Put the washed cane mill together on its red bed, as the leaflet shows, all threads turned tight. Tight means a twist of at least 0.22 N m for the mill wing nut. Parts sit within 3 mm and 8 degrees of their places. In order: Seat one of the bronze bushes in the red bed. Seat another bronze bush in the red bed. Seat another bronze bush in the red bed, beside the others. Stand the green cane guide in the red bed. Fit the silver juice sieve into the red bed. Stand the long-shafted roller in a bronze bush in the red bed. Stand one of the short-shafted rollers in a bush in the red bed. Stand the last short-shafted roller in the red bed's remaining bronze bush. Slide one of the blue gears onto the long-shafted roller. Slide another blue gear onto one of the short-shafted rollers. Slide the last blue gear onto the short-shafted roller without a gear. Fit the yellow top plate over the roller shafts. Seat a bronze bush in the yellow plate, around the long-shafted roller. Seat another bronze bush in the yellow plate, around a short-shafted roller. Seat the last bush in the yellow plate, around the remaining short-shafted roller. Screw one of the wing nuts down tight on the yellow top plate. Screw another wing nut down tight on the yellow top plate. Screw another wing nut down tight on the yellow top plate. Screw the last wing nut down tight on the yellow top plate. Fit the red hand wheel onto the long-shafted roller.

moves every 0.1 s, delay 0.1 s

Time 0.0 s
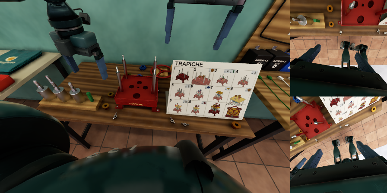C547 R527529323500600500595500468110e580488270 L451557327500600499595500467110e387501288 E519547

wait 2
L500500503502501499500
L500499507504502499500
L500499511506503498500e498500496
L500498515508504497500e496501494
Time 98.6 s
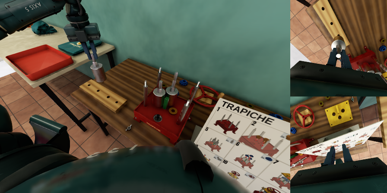C548 R605550275516597520577500437024e630524202 L440559364500600500598500520015e394523308 E519547

L531457485500507500500e516478506
L538465482500509500500e519478507
L544475480500511500500e520478506
L546481479500512500500e521479506
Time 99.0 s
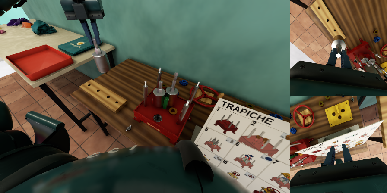C548 R605550275516597520577500437024e630524202 L452542359500600500600500510015e400514312 E519547

L548485477500512500500e523482507
L548487478500512500500e526484508
L548487478500512501500e529485509
L547487478500511500500e531486508
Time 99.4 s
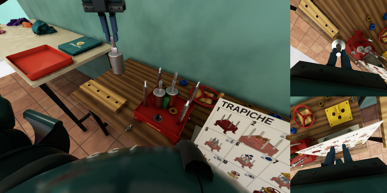C548 R605550275516597520577500437024e630524202 L473537350500600500600500492015e411506315 E520547

L548487478500512500500e533486507
L548497479500512500500e535487506
L535502485499508500500
L514501493499503500500
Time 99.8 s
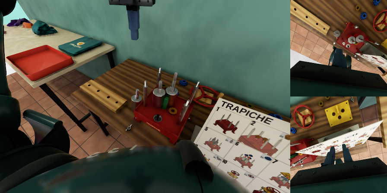C547 R605550275516597520577500437024e630524202 L493533341499600501597501474000e425500319 E519547

hold
hold
hold
hold
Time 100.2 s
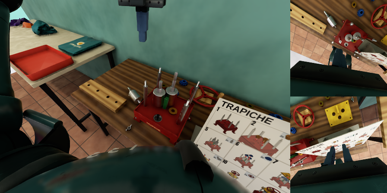C548 R605550275516597520577500437024e630524202 L497533339499600500596501471000e428499319 E520547

L500500500
hold
hold
hold
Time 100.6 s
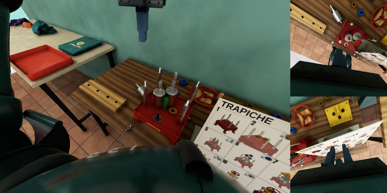C548 R605550275516597520577500437024e630524202 L497533339499600500596501471000e428499319 E520547

hold
hold
hold
hold
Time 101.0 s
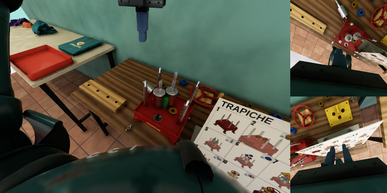C548 R605550275516597520577500437024e630524202 L497533339499600500596501471000e428499319 E519547

hold
hold
hold
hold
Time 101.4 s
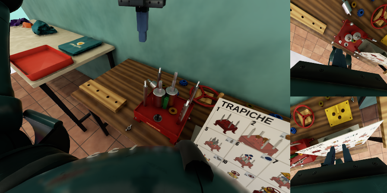C548 R605550275516597520577500437024e630524202 L497533339499600500596501471000e428499319 E519547

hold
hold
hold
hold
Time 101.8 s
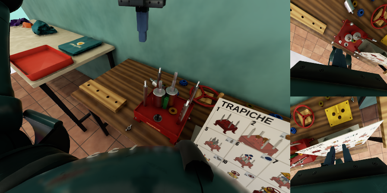C547 R605550275516597520577500437024e630524202 L497533339499600500596501471000e428499319 E519547

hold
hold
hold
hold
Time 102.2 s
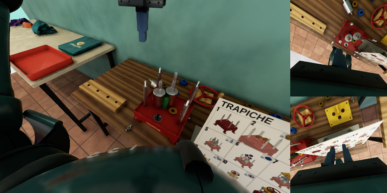C548 R605550275516597520577500437024e630524202 L497533339499600500596501471000e428499319 E519547

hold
L499495500500500500520
L497492499
L492496498501499500500
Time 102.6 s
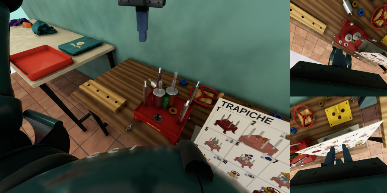C548 R605550275516597520577500437024e630524202 L497533339499600500596501472000e428499319 E519547

L485503498502497500500
L476509497504496500500
L468513496505495500500
L460515495506494499500
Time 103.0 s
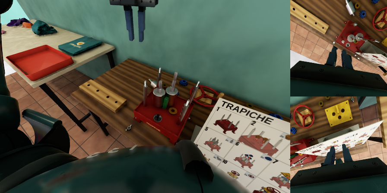C548 R605550275516597520577500437024e630524202 L491533338499600503597502475020e422500317 E519547

L455517494506493499500e454516483
L454517494506492499500e455518479
L455517494506492499500e458522478
L455518494506493499500e459527476
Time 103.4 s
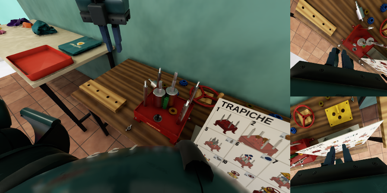C547 R605550275516597520577500437024e630524202 L472540336500599513599502485020e403507310 E520547

L455517494506493499500
L459515494505493499500
L466513495505494499500
L475510497504496500500
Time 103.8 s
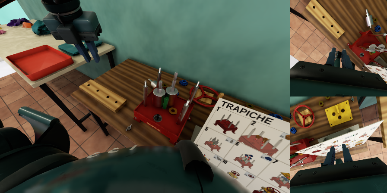C547 R605550275516597520577500437024e630524202 L453547333500598521600500496020e386520299 E519547

L482507498502497500500
L488504498501498500500
L492502499
hold
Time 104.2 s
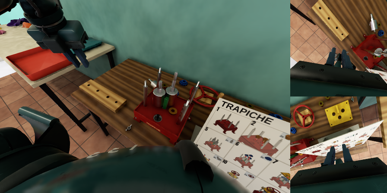C548 R605550275516597520577500437024e630524202 L445551332500597526600500501020e380527293 E519547

L499501500
L500501500500500500500
hold
hold
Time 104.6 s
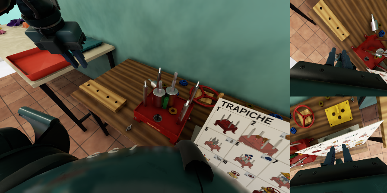C548 R605550275516597520577500437024e630524202 L444551332500597526600500501020e380528292 E519547

B499502494
B498505484
B497509472
B496513461
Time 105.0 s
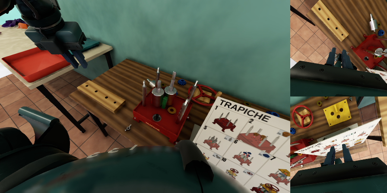C547 R605550275516597520577500437024e630524204 L444551332500597526600500501020e379528291 E519547

B495517451
B494520442
B494522435
B494524429
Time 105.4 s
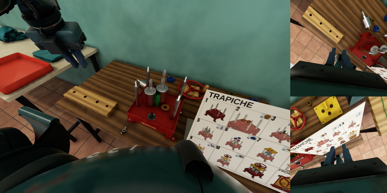C547 R605550275516597520577500437024e631524205 L444551332500597526600500501020e379528289 E520547

B493526425
L500500500 B493526422
B493526421
B493526423
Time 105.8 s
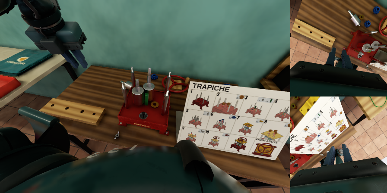C547 R605550275516597520577500437024e632524206 L444551332500597526600500501020e379528289 E520547

B493526426
B493524430
B494521436
B495518444
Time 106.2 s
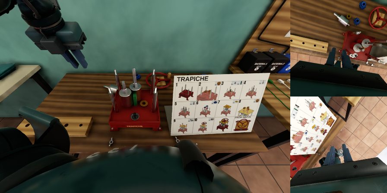C547 R605550275516597520577500437024e632524205 L444551332500597526600500501020e379528289 E520547

B496516453
B496512463
B497508474
B498505486
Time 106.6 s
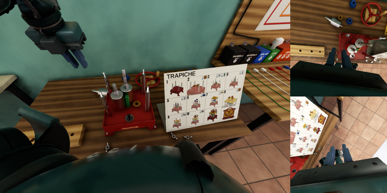C548 R605550275516597520577500437024e631524203 L444551332500597526600500501020e380528291 E520547

hold
hold
hold
hold
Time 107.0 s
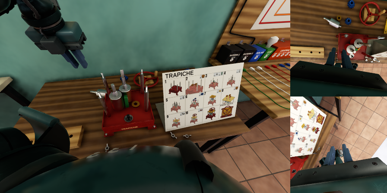C548 R605550275516597520577500437024e630524202 L444551332500597526600500501020e380528292 E520547

hold
E501500
E516496
E543490
E570484
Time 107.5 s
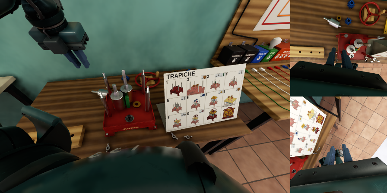C547 R607550272517597519575500434024e629524198 L447551334501597526600500498020e382528296 E521547

E582481
E570484
hold
hold
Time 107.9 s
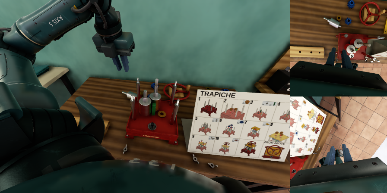C543 R614552236522597513551500414024e612526159 L481553344509597524594500467020e407529328 E539543

hold
hold
hold
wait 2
L499507506498496498520
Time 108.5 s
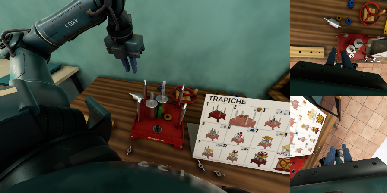C542 R614552231522597512548500412024e609526154 L486553344510597524593500463020e411529332 E542542

L497514512496492497500
L495523520493487495500
L494530527491482493500
L493536532490479492500
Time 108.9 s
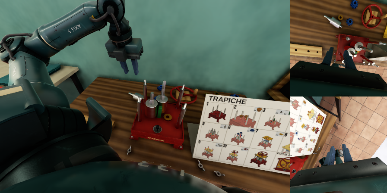C542 R614552231522597512548500412024e609526154 L485558349511597519596494474038e409533330 E542542

L492538533489477493500
L492539534488476493500
L492538535488476494500
L492538535487477494500
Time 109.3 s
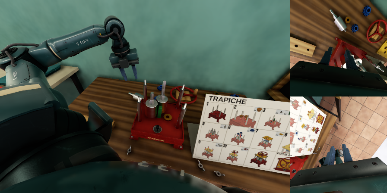C542 R614552231522597512548500412024e609526154 L481575363517598507598482510040e406538328 E542542

L493539535487477495500
L493539535487477496500
L492539535486476497500
L492538535486476498500
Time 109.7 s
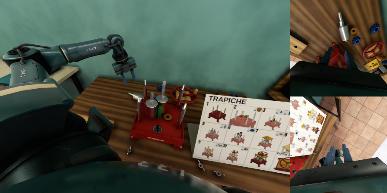C542 R614552231522597513548500412024e609526154 L478592378523597495587482546040e409538330 E542542

L493538534486477499500e530497521
L494535531487479499500e533497521
L495530528489482499500e533503519
L497525520492488500500
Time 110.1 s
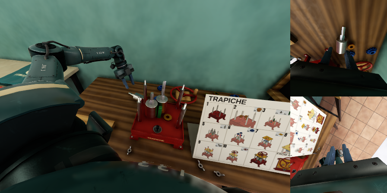C542 R614552231522597512548500412024e609526154 L474608392529594483566494575040e421537339 E542542

L499522511495494500500
L500516505499497500500
L500510501
L500504500500500500500
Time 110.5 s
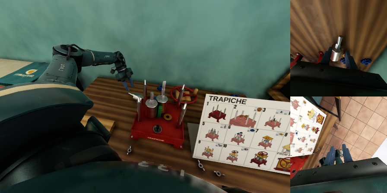C542 R614552231522597512548500412024e609526154 L473618398531593479556500583040e430541343 E542542

L500502500
L501501500
hold
hold
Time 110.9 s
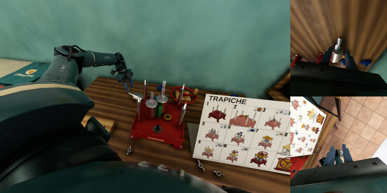C542 R614552231522597512548500412024e609526154 L473619398531593479556500583040e430541344 E542542

L500508499
L501516498
L501521499
L501522499
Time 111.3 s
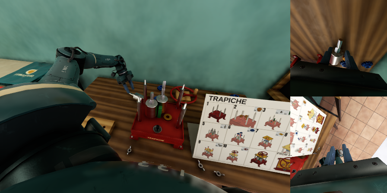C542 R614552231522597512548500412024e609526154 L473623397531593479556500583040e431543344 E542542

L500521500
L500517500
L500512500
L500508500
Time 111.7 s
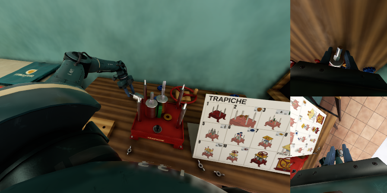C542 R614552231522597512548500412024e609526154 L473632397531593479556500583040e434547345 E542542

hold
hold
L500500500500500500460
hold
